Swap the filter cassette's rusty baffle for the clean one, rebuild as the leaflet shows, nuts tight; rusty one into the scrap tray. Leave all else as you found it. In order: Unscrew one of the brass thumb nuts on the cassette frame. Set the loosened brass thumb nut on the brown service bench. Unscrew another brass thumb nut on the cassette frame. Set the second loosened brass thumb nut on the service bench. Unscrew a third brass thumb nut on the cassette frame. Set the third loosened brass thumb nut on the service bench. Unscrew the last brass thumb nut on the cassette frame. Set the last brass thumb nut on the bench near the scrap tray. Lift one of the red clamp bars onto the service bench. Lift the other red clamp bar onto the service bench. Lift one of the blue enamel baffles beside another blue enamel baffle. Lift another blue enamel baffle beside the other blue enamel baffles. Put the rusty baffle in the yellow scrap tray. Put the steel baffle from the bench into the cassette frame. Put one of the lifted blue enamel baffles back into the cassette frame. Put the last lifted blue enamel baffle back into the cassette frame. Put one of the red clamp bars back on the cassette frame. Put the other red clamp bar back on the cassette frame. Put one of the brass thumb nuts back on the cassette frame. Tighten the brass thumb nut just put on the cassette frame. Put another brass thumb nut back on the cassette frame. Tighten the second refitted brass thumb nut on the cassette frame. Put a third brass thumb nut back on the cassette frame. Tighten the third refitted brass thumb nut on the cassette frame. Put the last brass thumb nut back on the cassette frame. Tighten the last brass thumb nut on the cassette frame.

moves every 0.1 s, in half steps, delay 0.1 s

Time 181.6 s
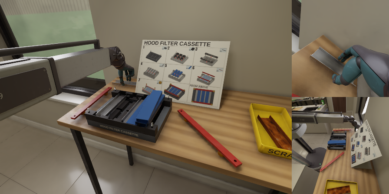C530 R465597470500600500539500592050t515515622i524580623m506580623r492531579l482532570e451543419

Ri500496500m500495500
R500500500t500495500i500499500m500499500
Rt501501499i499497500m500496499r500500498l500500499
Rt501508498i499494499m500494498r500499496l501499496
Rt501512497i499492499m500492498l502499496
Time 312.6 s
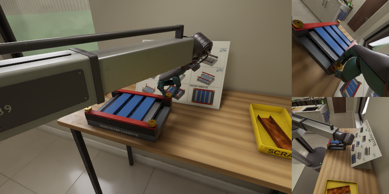C530 R521581396500600500402500519021t514529622i524565623m506565622r492531576l482532568e530529376

R498500501502616499500t502510498i500495499m500496499r500499496l501499496
R500500500502616499500t503512497i500495499m500496499r500499496l501499496
R500500500502618499500i499494499m500495499r500499496l501500496
R498500501503616497500m500495498r500499496
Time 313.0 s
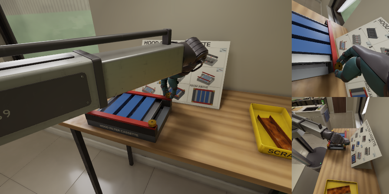C530 R521581396500600499460501592020t514530622i524565623m506565622r492530572l483530562e517529357

R498498501503614497500r500499496l500500498
R498498501501610498500r500499496l500500498
R496498501501606498500
R497498503501604498500i499493498m499494498r500500496l500501498
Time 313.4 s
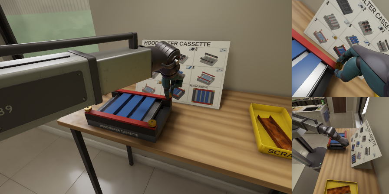C530 R521581396499600499535502594020t514530622i524566623m507565622r492528568l483530559e495529353

R497498503501606498500
R497498503501608498500
R499498502499614498500
R499498502499616498500
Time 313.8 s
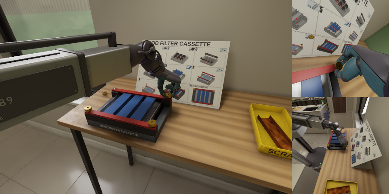C530 R520581396498600500596501529020t514531622i524566623m506565622r492528565l483531556e481529364

R499498504499616498500
R499498502498616499500
R499498502498616501500
R501500502498616501500
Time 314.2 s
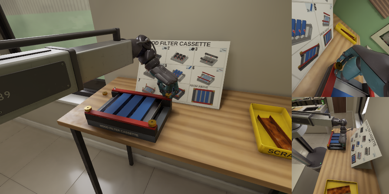C530 R520581396500600501583501444020t515530622i524566623m506564622r492528564l483531556e482529387

R501500502498608501500t502508498i499494499m500496499
R501498502498566501500t500503500i500498500m500499500
R500498500499514502500t499500500i500501500m500501500r500500501
R500500500499456502500t500499500r500500501
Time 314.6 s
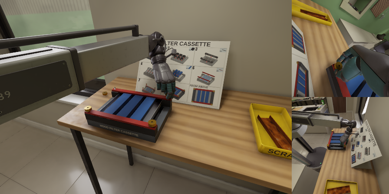C530 R520581396501600501528500404020t515530622i524566623m506564623r492528564l483531556e495529401

R500500500498408501500i500501500m500501500r500500499
R498498501499388498500t500499500i500501500m500502500r500500499
R498498501499384498500t500497500i500503500m500504500
R500500500499384498500t500496500i500504500m500505500
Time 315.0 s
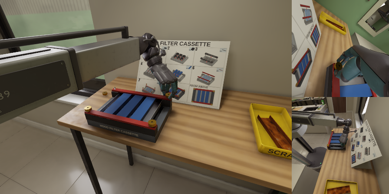C530 R520581396499600500573501432024t515528622i524568623m506566623r492528565l483531556e485529391

R500500500499382498500r500500503l500500502
R500500500499382498500l499500505
R500500500502384499500r499502507l499500509
R500498500502388499500r499501506l500499508
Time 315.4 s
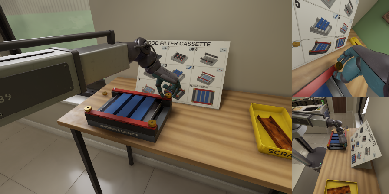C530 R520581396499600499599501514032t515524622i524571623m506571623r492528567l483531558e480529369

R502498499501394498500t500499500m501500500l500501507
R504500501502396499500r500501503l500502504
R504500501502396499500r500501503l500502504
R502500501502392499500r500501503
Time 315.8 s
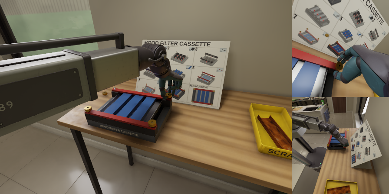C530 R520581396500600498564501576033t515524622i524572623m506571623r492529574l482531566e491529354

R501500504501386502500r500501503
R501500504501384502500
R503500503501384502500l500500501
R501500504499384502500l500500501
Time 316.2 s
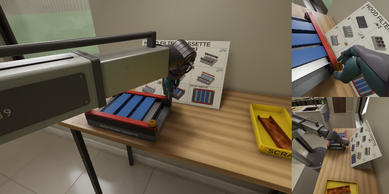C530 R520581396501600499475501597033t515524622i524572623m507571623r492531578l482532569e512529355

R501500504499384502500t500501500l500500501
R499500502499384502500t500505500i500497500m500496500
R499500502498384501500t500506500i500493500m500495500
R499500504498416501500t500506500i500495500m500495500
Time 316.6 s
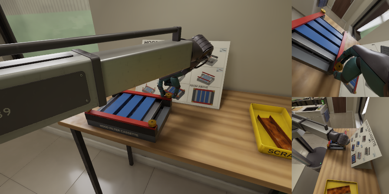C530 R520581396501600501409500542031t515525622i524571623m507571623r492531578l482532570e528529372

R501498502497462503500t500501500i500495500m500495500
Rt500502499m499500500
R499500502t500507498i499498500m500498499r500500499l501500500
Rt501512496i499496499m500496498r500499496l501499496
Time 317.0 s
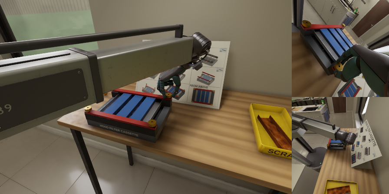C530 R520581396500600500400500505023t515527623i524565623m506566623r492531578l482532570e530529382

Rt500508498i499498499m500498499l502499496
R499500502500510500500t500508498m500498499r500499496
R499500502501552498500t500509497i500497499m500497499r500499496l502500496
R498500501501596498500t501510497i500496499m500496499r500499496l501499496
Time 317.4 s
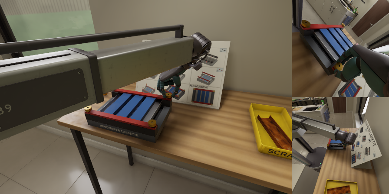C530 R521581396500600500400500508022t515529622i524565623m506566622r492530575l483531566e531529381

R500498500502612499500i499495499r500499496
R500498500502616501500t502511496m499495498r500499496l501499496
R500498500502616501500r500499496
R500498500502616499500t502512496i499495499r500499496
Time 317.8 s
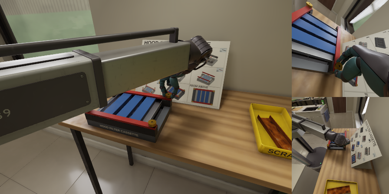C530 R521581396500600499436501577021t514529622i524565623m506565622r492529571l484530562e522529362

R500498500501616498500t502512497r500499496l500500498
R498498501501614498500
R498498501501610498500
R498498501501606498500i499494499r500500497l500501499
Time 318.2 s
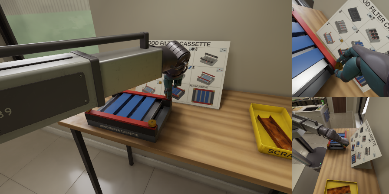C530 R521581396499600499519501598020t514530622i524565623m506565622r492528567l483530558e501529352

R499498502501604498500
R499498502501604498500
R499498502499608498500
R499498502498612499500t503510497i498493498r500501498
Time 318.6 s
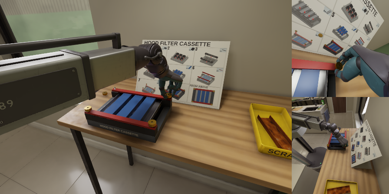C530 R520582396498600501584501554020t514531622i524566623m506565622r492528565l483531557e484529359

R501498502498616499500
R501498502498616499500
R501498502498616499500
R501498502498618499500
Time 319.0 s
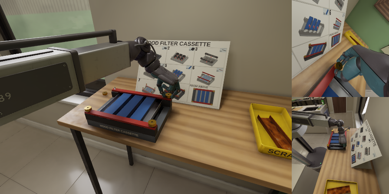C530 R520582396499600501596502471020t515531622i524566623m506565622r492529564l483531556e480529379

R501498502498618501500
R501498502499614502500t501509497i499493499
R501498502497580503500t501504499i500497500m500498500
R500498500496532501500t500499500i500500499m500501500r500499500
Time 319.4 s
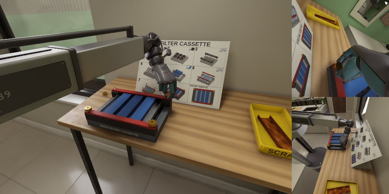C530 R520582396500600502547501412020t515530622i524566623m505565622r493529564l483531556e493529399

R500498500498474501500i500501500r500499500
R500498500498424501500m500501500r500500499
R500498500498398501500t500499500i500501500m500501500r500501500
R498498501498392499500t500499500i500502500m500502500
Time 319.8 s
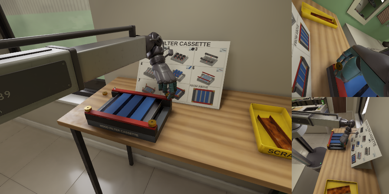C530 R520581396500600501542501409023t515528622i524567623m505566622r493528564l483531557e490529397

R500498500499392498500t500496500i500504500m500503500
R500500500499390498500t500497500
R500500500499392498500t500496500r499500503l500500502
R500500500502392499500t500498500m500502500r499501505l500499506
